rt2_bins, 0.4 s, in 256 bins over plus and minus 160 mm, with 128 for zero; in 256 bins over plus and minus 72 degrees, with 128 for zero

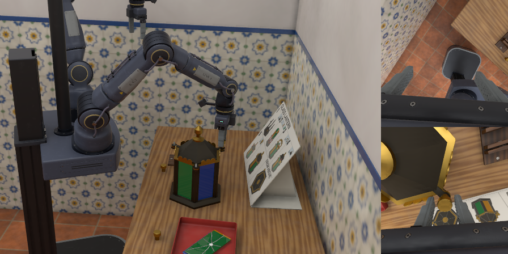R 530 -278 205, 0 0 -100, 54 84 -1, 35. L 341 349 472, 0 0 -100, 22 -98 0, 110. Camera -126 -1804 1040, 30 86 -43, 95 -31 4

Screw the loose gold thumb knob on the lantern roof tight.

0 128 127 128 129 128 128 209 128 128 128 128 128 128 0
